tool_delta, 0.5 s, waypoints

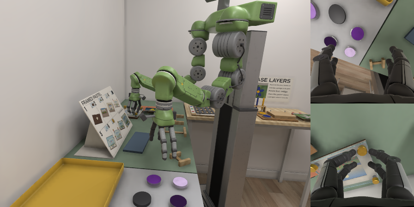R -144 427 1357, -6 100 4, -49 0 -87, 29, tips 18 -22 147, 18 23 147, -18 22 146, -18 -22 146. L 38 339 656, 0 100 0, -32 0 95, 126, tips 18 74 147, 18 -74 147, -18 -74 147, -18 74 147. Base. Camera 478, 1 26 97, 100 -4 0

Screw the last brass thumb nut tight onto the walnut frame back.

R511517500490500364499t500500500i500500499m500500500r500500500 B500500500
